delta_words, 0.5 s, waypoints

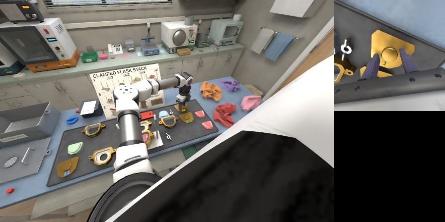R 110 580 560, 1 100 -1, 58 0 81, 47. Base. Camera 610, 0 75 66, 100 0 0

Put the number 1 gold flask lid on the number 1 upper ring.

R down 1 close 23
